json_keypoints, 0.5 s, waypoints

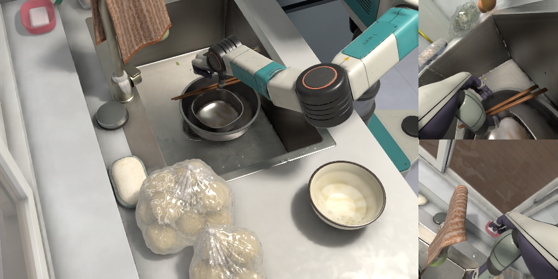R 628 -135 522, 0 0 -100, 100 0 0, 93, tips 15 -10 122, 21 103 119, 4 105 123, -13 105 119, -28 101 98. L 454 -68 107, -5 -1 -100, -17 99 0, 44, tips 15 -18 122, 24 -77 123, 6 -78 123, -9 -31 78, -18 -32 70. Camera 800 850 1145, -20 -56 -81, -94 35 -1
{"right": {"points": [627.8, -135.1, 641.9, 571.1, -135.1, 522.0, 684.2, -135.0, 521.8], "thumb": [14.8, -9.7, 122.0], "index": [21.3, 103.4, 119.1], "middle": [3.9, 105.1, 122.9], "ring": [-12.6, 105.4, 119.5], "little": [-28.4, 101.5, 98.4]}, "left": {"points": [459.8, -67.2, 226.9, 448.2, -36.4, 107.1, 459.2, -99.8, 107.0], "thumb": [15.1, -18.0, 122.3], "index": [23.8, -77.2, 123.3], "middle": [6.1, -77.5, 122.9], "ring": [-8.5, -31.2, 78.0], "little": [-18.2, -32.0, 70.0]}}

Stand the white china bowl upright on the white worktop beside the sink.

{"right": {"points": [627.8, -135.4, 641.9, 571.1, -135.4, 522.0, 684.2, -135.4, 521.8]}, "left": {"points": [440.2, -26.5, 321.9, 433.5, 8.1, 202.1, 435.4, -61.2, 202.1], "thumb": [14.6, -15.4, 122.2], "index": [23.8, -79.6, 123.2], "middle": [6.1, -79.8, 122.9], "ring": [-8.5, -30.9, 76.9], "little": [-17.9, -32.0, 70.8]}}
